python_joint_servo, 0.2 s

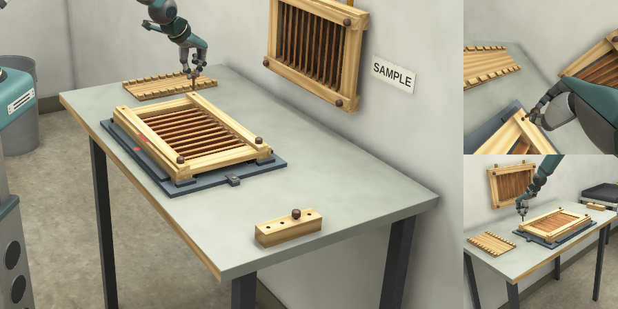R joints 34 45 98 0 0, 586 -338 109, 0 0 -100, 83 -56 0, 5, tips 17 33 124, 16 60 125, 7 45 63. Torso joints 748. Base. Camera -1109 -831 763, 87 19 -46, 23 -97 1
arm.servo_j([0.596, 0.778, 1.708, 0.006, 0.001])
arm.gripper.move(0.005)
arm.move_thumb(0.017, 0.033, 0.124)
arm.move_index(0.016, 0.060, 0.125)
arm.move_middle(0.007, 0.045, 0.063)
torso.move(0.748)
base.move(0.000, 0.000, 0.000)

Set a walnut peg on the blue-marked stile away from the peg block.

arm.servo_j([0.595, 0.791, 1.697, 0.014, -0.029])
arm.gripper.move(0.000)
arm.move_thumb(0.019, 0.048, 0.119)
arm.move_index(0.018, 0.045, 0.120)
arm.move_middle(0.006, 0.045, 0.063)
